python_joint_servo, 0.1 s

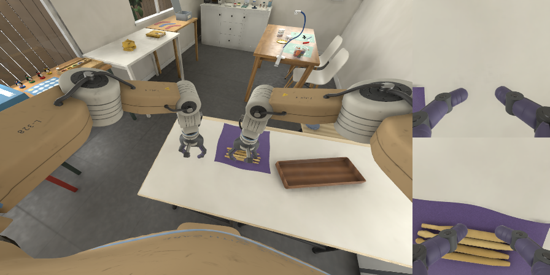R joints 88 4 -110 73 -70 3 70, 418 -109 55, 0 0 -100, 1 100 0, 32, tips 0 -24 146, 0 24 147. L joints 87 1 -108 68 -72 3 68, 418 98 54, 0 -1 -100, 1 100 -1, 31, tips 0 24 146, 0 -24 146. Torso joints 613. Base. Camera 94 13 598, 62 6 -78, 9 -100 0
right.servo_j([1.536, 0.073, -1.915, 1.271, -1.223, 0.056, 1.224])
right.gripper.move(0.032)
right.move_thumb(0.000, -0.024, 0.146)
right.move_index(0.000, 0.024, 0.147)
left.servo_j([1.516, 0.012, -1.888, 1.191, -1.252, 0.061, 1.186])
left.gripper.move(0.031)
left.move_thumb(0.000, 0.024, 0.146)
left.move_index(0.000, -0.024, 0.146)
torso.move(0.613)
base.move(0.000, 0.000, 0.000)

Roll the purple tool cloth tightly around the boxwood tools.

right.servo_j([1.536, 0.065, -1.914, 1.268, -1.227, 0.056, 1.230])
right.gripper.move(0.031)
right.move_index(0.000, 0.024, 0.146)
left.servo_j([1.517, 0.025, -1.886, 1.208, -1.250, 0.055, 1.189])
left.gripper.move(0.032)
base.move(0.000, -0.031, -0.084)
